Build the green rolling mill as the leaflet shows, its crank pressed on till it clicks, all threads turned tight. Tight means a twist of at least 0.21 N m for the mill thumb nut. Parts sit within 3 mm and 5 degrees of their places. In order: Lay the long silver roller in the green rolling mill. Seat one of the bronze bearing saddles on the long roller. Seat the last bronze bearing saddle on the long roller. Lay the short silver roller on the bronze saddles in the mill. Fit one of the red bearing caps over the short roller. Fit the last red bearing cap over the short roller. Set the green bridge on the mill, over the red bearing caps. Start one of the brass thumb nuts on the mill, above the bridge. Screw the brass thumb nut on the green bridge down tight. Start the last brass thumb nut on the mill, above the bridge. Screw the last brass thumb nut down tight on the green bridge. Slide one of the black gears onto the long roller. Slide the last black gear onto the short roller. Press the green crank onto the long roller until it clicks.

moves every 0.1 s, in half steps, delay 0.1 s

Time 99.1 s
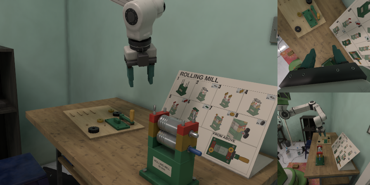C513 R505536445510593536597483516055e443447467

R469528586507560486500
R469532586512560487500
R467536585514558489500
R467540587519558492500e413510522
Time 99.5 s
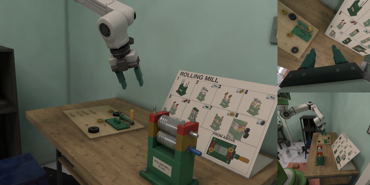C513 R499542463535588531592474472055e419448478

R463548587524556497500e432508514
R462560590528554504500e458506507
R460572590529550512500e481516506
R464582583530544514500e497528507
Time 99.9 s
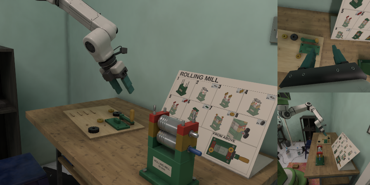C513 R490555484547583530571485431055e403451482

R468590572525538513500
R477594554518526508500
R485586534509516504500
R493568516
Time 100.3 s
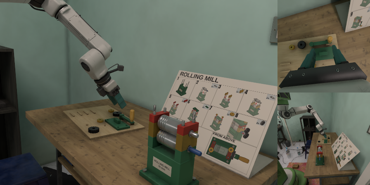C513 R485572496548582531556499417055e404458483

R497546505
R500522500
hold
R500498500502500500500
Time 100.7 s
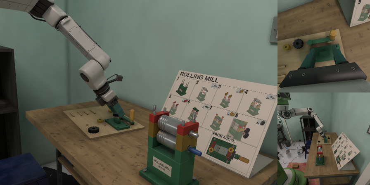C513 R485581497548582531554500416055e405467484

hold
hold
hold
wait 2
R500508500
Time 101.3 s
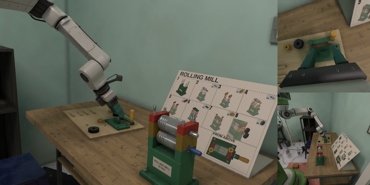C513 R484581497548582531554500416055e404468484

R500516498
R500526498
R500528500500500500460
R500526500500500500460
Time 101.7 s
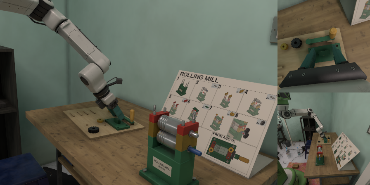C513 R484586497548582531554500416055e405472484

R500520498500500500460
R500510500
R500502500500500500460
R500498500500500500460
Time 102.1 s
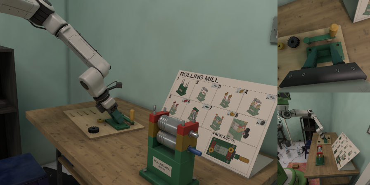C513 R484588497548582531554500416040e405475484

R500498500500500500490
R500498500500500500490
R500498500500500498490
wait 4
R500484500
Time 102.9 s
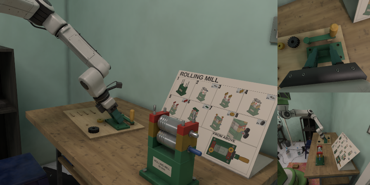C513 R484588497548582531554500416040e405475484

R500468500
R502446500
R501426494
R505410485
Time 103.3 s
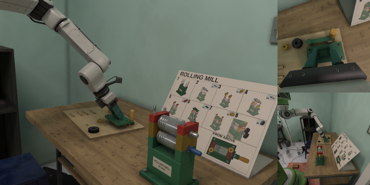C513 R484579497548582531554500416040e404466484

R510402471500498500500
R517402454
R521404436500498500500e488452492
R525414425500498500500e492470493
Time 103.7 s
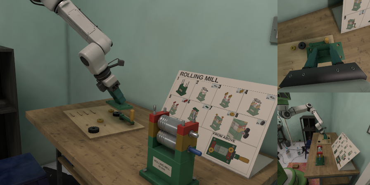C513 R487562490548582532555500417040e404453482

R526422419500496500500e514470489
R530432410e532466487
R531438406500496498500e544470485
R531446404500496498500e554478483
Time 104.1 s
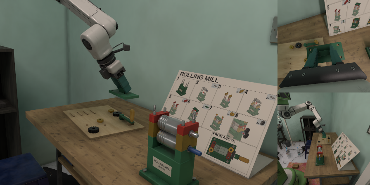C513 R493545469547582533558500418040e408445480

R532450401500496500500e554500486
R534456399500496500500e557516490
R533460397
R533464395500496498500
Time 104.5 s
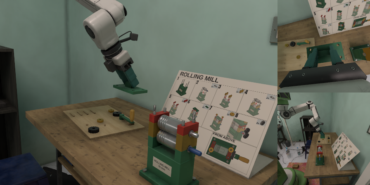C513 R499537451546582534560500420040e417445478

R535468395
R535474393500496500500e598502453
R535476393e599502444
R535480393500496500500e595502439
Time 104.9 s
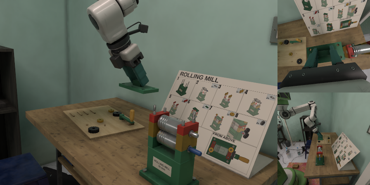C513 R507531429545582536562500422040e436446471

R535484393e593504429
R535490393500498498500
R533496393
R530504402
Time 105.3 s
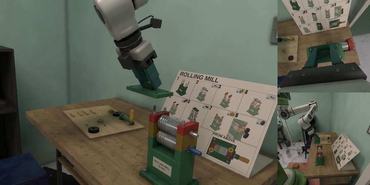C513 R514529406544582537564500423040e456447457

R527512415e561522432
R520516441e544518446
R511514463e527512464
R505508483500498500500
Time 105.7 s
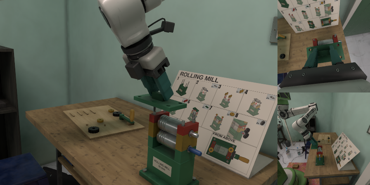C513 R519532391545582537564500423040e469452443

hold
hold
hold
hold
hold
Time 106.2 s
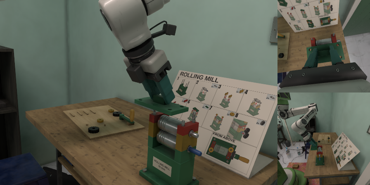C513 R520533389544582537565500424040e471454441

hold
R505496505
R513496512
R523498522
R530498524
R532500526502502500500
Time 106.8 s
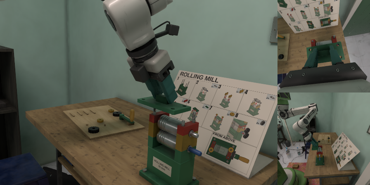C513 R523534393544582537565500424040e469454443

R532502526
R525502523
R517502515500500500500
R508504507
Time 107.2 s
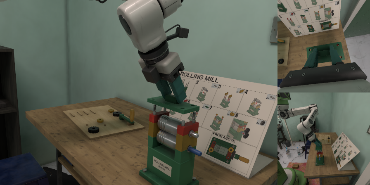C513 R529535397544582537564500423040e469455444

R502506502
R500512498e504506497
R500516498e505508495
R498520498e504510497
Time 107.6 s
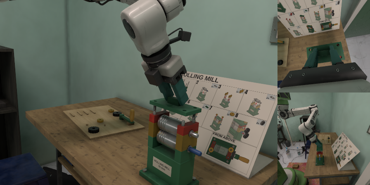C513 R530537398544582537564500423040e469457444

R498520498e504512497
R500518498e504512497
R500516500e504510497
R498508500e502508500
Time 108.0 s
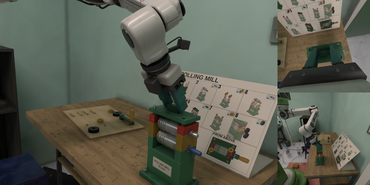C513 R530542398544582537564500423040e470460444

hold
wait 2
R500500500500500500510
R502500500500500500507
hold
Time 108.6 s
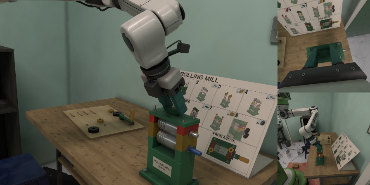C513 R530543398544582537564500423040e470461444

hold
hold
R498500500
hold
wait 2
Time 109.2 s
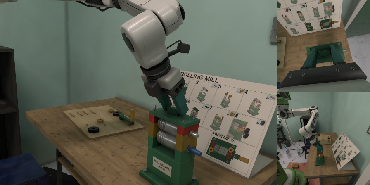C513 R530544398544582537564500423047e470461444

R500484500
R500466500e494472501
R499452504
R492448512
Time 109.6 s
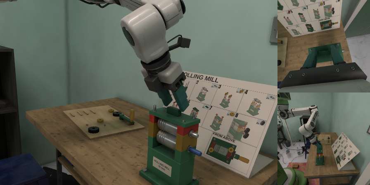C513 R530539398544582537564500423047e469459444

R477452536496494499500
R462466561491488496500
R450482582481472490500e428484576
R444494592474458483500e417496581
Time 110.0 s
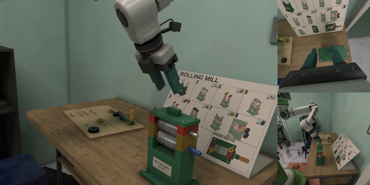C513 R524530408544583536569495427047e462453452

R447500587472452481500
R451506578469450480500
R458508570469450480500
R459510566470450482500
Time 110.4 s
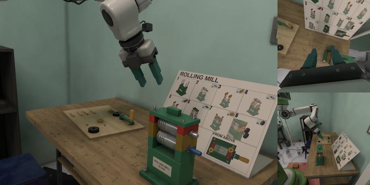C513 R513531425544584533587471459047e444454468

R462512561470450484500e423530543
R463514559470450484500
R465514556470448484500
R466514554470448486500
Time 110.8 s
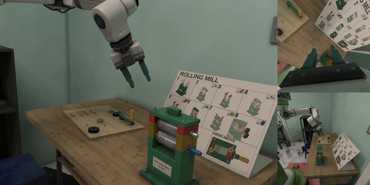C513 R505533438542585530590455500047e427461478

R466514552469448488500
R466516552469448490500
R466518552470448492500e435538512
R468518550472448494500
